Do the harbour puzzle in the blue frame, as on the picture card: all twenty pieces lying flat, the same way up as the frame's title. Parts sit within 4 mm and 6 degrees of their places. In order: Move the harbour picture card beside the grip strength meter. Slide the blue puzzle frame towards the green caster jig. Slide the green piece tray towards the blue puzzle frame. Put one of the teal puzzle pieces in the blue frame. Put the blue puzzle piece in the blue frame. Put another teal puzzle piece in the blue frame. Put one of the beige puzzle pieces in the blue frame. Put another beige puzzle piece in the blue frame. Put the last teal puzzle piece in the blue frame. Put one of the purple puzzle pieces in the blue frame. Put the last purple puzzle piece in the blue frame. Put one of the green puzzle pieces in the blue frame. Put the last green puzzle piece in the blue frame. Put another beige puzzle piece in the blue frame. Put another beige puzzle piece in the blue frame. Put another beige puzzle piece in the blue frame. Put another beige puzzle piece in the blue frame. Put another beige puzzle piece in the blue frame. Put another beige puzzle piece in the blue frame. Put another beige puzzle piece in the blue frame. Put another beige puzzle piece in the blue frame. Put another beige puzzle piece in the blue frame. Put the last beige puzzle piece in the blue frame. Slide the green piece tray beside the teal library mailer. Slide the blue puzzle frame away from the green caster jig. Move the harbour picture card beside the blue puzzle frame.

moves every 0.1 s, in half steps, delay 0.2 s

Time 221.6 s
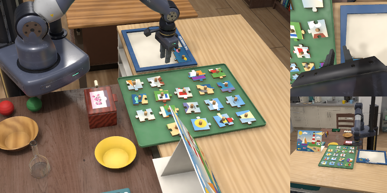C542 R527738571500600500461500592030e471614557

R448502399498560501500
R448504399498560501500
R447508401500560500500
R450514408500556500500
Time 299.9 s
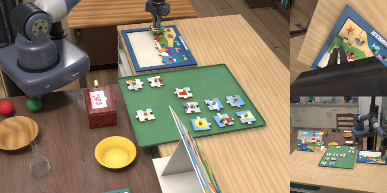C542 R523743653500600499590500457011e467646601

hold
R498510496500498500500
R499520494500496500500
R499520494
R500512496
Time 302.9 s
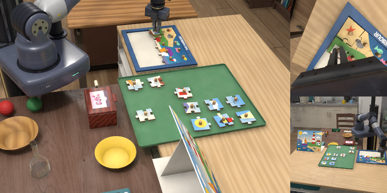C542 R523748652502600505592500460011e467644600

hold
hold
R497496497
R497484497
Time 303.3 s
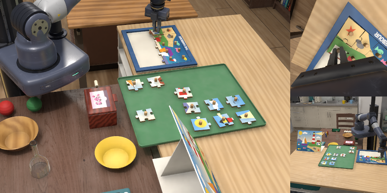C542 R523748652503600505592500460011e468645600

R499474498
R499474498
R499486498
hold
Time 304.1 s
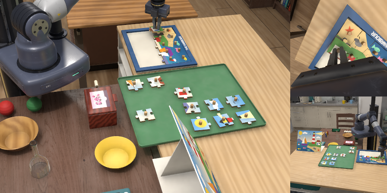C542 R523744652502600505592500460011e467642599

R499514498
R497510499
R499506498
R501504497
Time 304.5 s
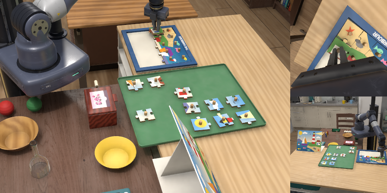C542 R522747652506599513591500459011e467640598

hold
R501504497
R500502500
R498500501
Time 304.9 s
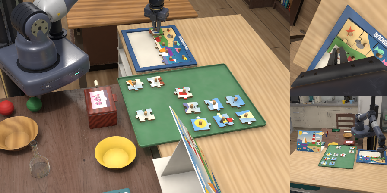C542 R523747652506599513591500459011e467640598

R496500500500500500500
hold
R495498498
R497498497
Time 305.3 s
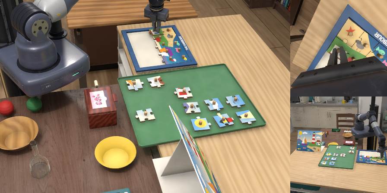C542 R522748652506599513591500459011e467641598

R498498496
R500500496
R502500495
hold
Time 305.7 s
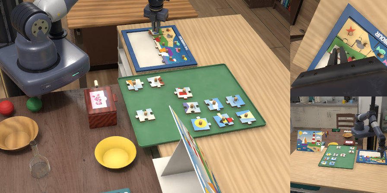C542 R522748652506599513591500459011e467640598

R501500497
R500500500
R498502501
R498504501
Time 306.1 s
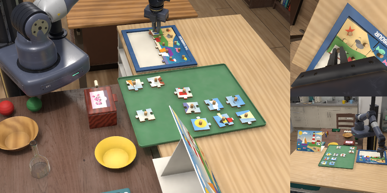C542 R522748652506599513591500459011e467641598

R497504499
hold
R499502498
hold
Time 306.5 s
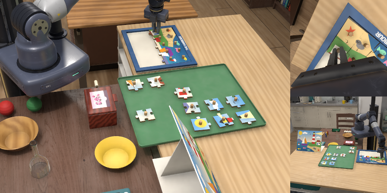C542 R522749652506599513591500459011e467641598

hold
R503500501
R505500502
R503498503
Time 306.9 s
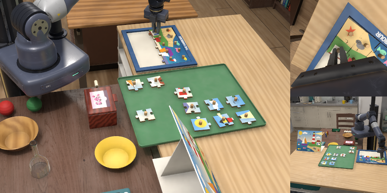C542 R522749652506599513591500459011e467642599

hold
hold
R500500500500500500519
hold
hold
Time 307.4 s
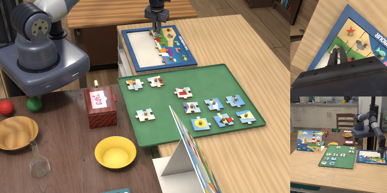C542 R523749652505599512591500459011e468642599

hold
hold
hold
R499494498
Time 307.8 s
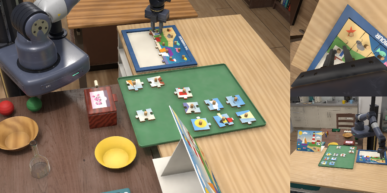C542 R523749653505599512591500459030e468643599

R499482498
R498468496
R500460485500496500500
R505458472500490500500
R513466450500482500500
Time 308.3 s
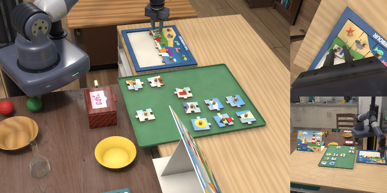C542 R523746653505599512591500459030e467640598

R516478429498476501500
R521486405498470501500
R523490391496464502500
R525494386496462500500
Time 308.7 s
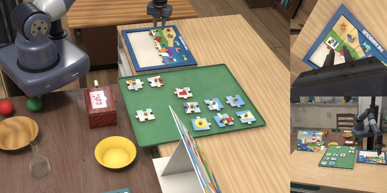C542 R526739640503599512597500474030e469631589

R527496385496460500500
R525496386496460500500
R525498386496462500500
R526498383497462499500
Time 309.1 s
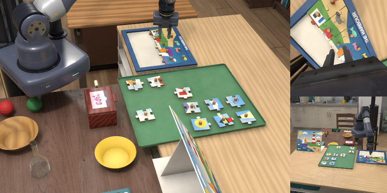C542 R531738618500599510600500499030e472627579

R527498385497460499500
R527498385495460498500
R525498386495462498500
R524500384497462499500
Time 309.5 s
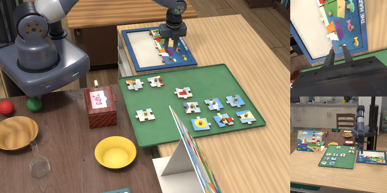C542 R538737589498600508595500532030e477624564

R525500386497460497500
R527500385497460497500
R528500387497462497500
R527502385497462497500
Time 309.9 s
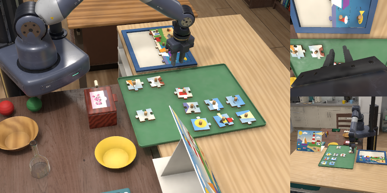C542 R543737567497600505583500556030e480624554

R526504387497460497500
R527508385497460497500
R525512390497462497500
R523514404498468496500
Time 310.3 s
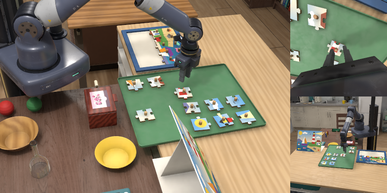C542 R549738542498600502563500578030e483628541

R518518424498474496500
R511522447498482496500
R506520469499490498500
R502510486
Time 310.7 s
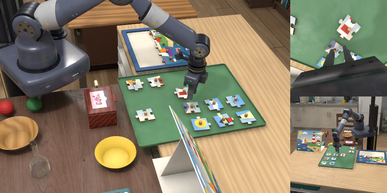C542 R554743519499600501540500592030e486636529

R500500496497498499500
hold
hold
hold
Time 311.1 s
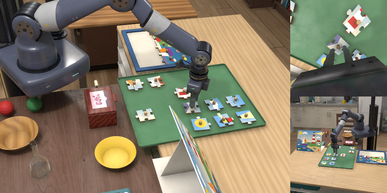C542 R555745516500600500537500593030e486637528

hold
R497498503
R495498504
hold
hold
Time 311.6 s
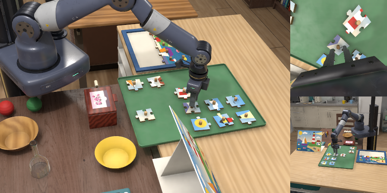C542 R555745517500600500537501593030e486637528

hold
R497508497
R496520495
R497522497
R497516499
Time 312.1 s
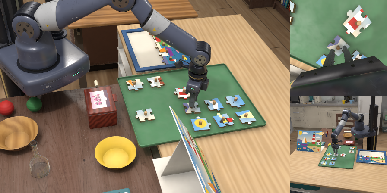C542 R554746516500600500537500593030e486637528

R498510501
R498506501
R498502501
hold
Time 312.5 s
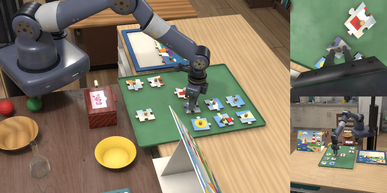C542 R554750516500600500537500593030e488640528

hold
R497498499502502499470
hold
R497498499500500500500
hold
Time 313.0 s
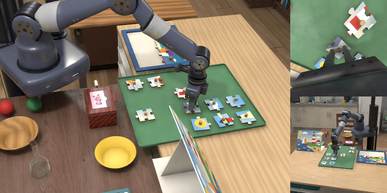C542 R555750516500600500538500593022e488640527

hold
hold
R496490502
R496476502
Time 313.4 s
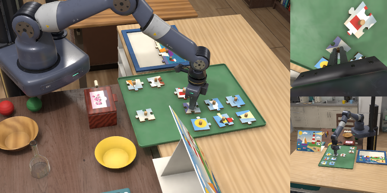C542 R555750516500600500538500593011e488640527

R497460503500496500500
R494448507500490500500
R490448518500478500500
R486462528500466500500
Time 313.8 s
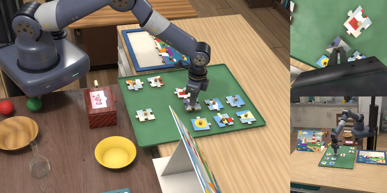C542 R554743517500600500534500594011e485635528

R480476538500452500500
R476486544500442500500
R475488551500436500500
R474492554500434500500
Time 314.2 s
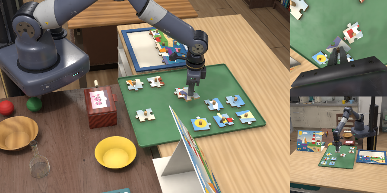C542 R551737523500600500506500600011e483630531

R474494554500434500500
R475496551500434500500
R475498551500434500500
R475496551500436500500
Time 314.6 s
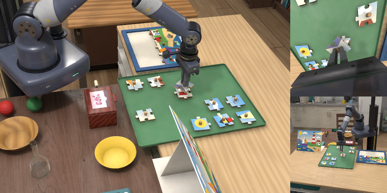C542 R546736536500600500451500587011e480623539

R476496553500434500500
R474498554502432499500
R473498552502434499500
R475498551500434500500
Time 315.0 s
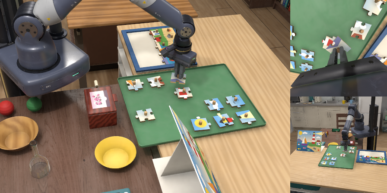C542 R541736548500600500415500552011e477620545

R476498553500434500500
R475498551500434500500
R475498551500434500500
R475500551500434500500
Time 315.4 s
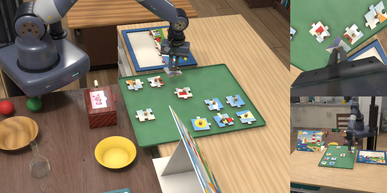C542 R536736558500600500401500511011e476618550

R475500551500434500500
R475500551502434499500
R475500551502434499500
R475502551500436500500
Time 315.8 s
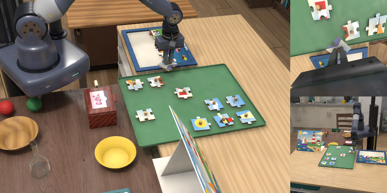C542 R530736571500600500411500455011e473616558

R476506553500434500500
R475508551500434500500
R477512546500440500500
R481518540502450499500
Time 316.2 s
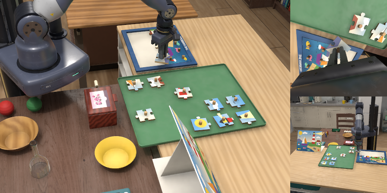C542 R525738583500600500444500417011e471616565

R486518528502464499500
R490516516500478500500
R494514507500488500500
R497508503500494500500
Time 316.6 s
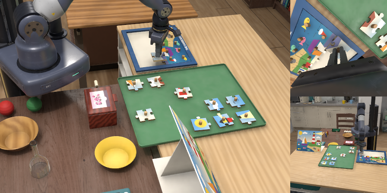C542 R523741589500600500469500405011e471618568

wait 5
R499500498
R501500497
hold
hold
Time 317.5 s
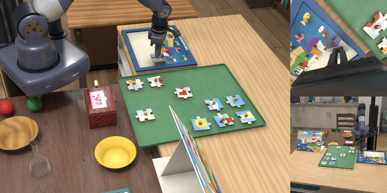C542 R522743590500600500473500404011e471619569

hold
R497510503
R498522505
R497520503
R497512499
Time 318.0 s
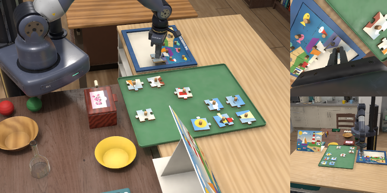C542 R522745591500600500473500404011e473621570

R497508499
R497508499
R498510501
R499510498
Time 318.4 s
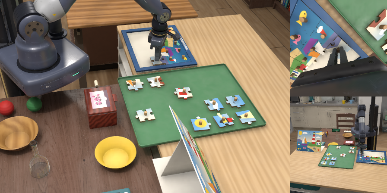C542 R522748591500600500473500404011e473623571

R499506498
hold
hold
R499502498500500500519
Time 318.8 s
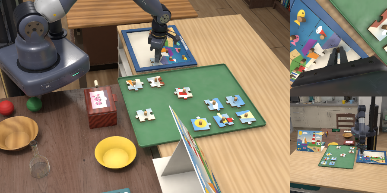C542 R522749591500600500473500404011e474624571

hold
hold
hold
hold
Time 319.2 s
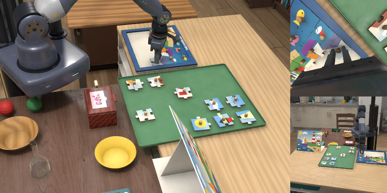C542 R522750591500600500473500404030e474624571

hold
R497490499
R497474499
R495462494
R488458483
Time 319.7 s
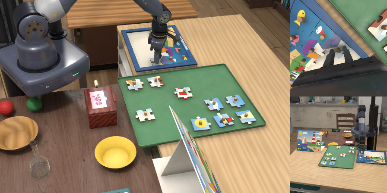C542 R522747591500600500473500404030e473622571

R480462465
R467474447
R456486426
R446492410
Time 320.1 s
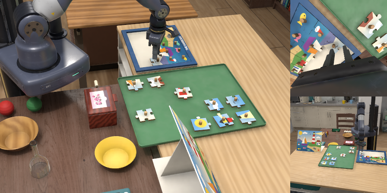C542 R518740584500600500473500404030e469614566

R440498400
R439506398
R445512406
R451516421
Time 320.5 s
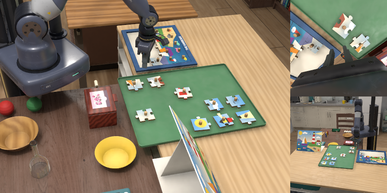C542 R505740563500600500473500404030e465607554

R465520441499498498500
R476520461
R486514480
R494506492
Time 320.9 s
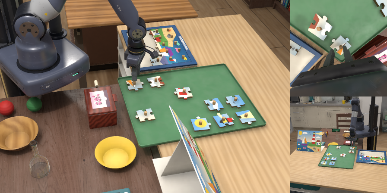C542 R497744550500600500474500404030e465606547

hold
hold
hold
R498510505
R498520510
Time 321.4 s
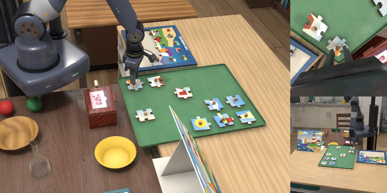C542 R497745549500600500474500404030e466607546

R498522505
R498516501
R498512501
R500508500
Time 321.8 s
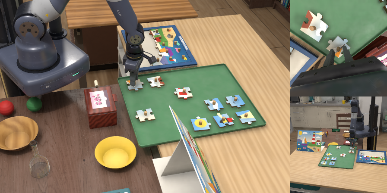C542 R497749550500600500474500404030e468609547

hold
hold
hold
R497498499500500500470
hold
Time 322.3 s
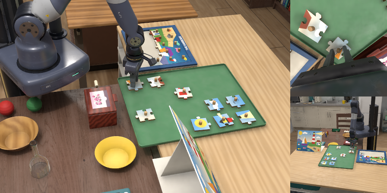C542 R497750550500600500474500404030e470611548

hold
hold
hold
hold
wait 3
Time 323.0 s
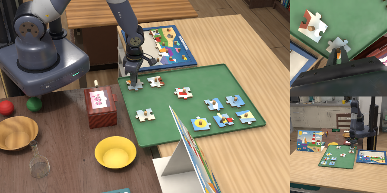C542 R497750550500600500474500404012e470611548

hold
R498490501
R498476501
R500462504500504500500
R502450510500510500500
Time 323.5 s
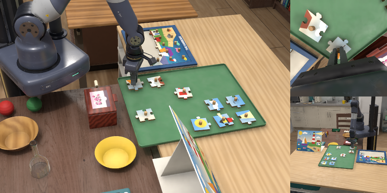C542 R497748550500600500474500404011e468609548

R506452524500520500500
R513466538501532502500
R519478553501542502500
R524486564500552500500
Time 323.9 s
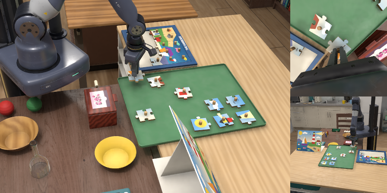C542 R499739555500600500459500409011e462604550

R526490572500558500500
R527494574502560499500
R526496572502560499500
R526500572500560500500
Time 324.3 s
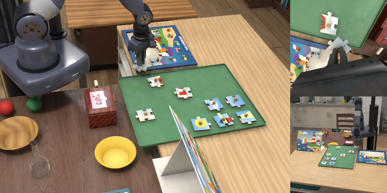C542 R505737571500600500425500434011e462606558

R527500574500562500500
R527502574502560499500
R527504574502560499500
R527508574500562500500
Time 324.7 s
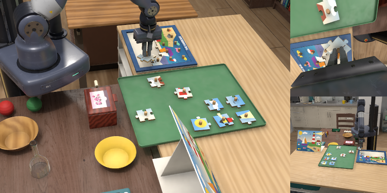C542 R510737585500600499405500469011e463609565

R523514566500556500500
R521518556502548499500
R514518540502534499500
R509516525502520499500
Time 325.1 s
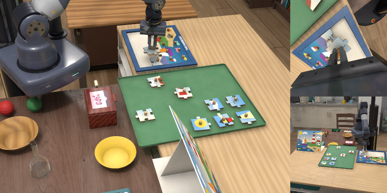C542 R517740602500600499401500516011e467617575

R503512512502510499500
R502508505500506500500
hold
hold
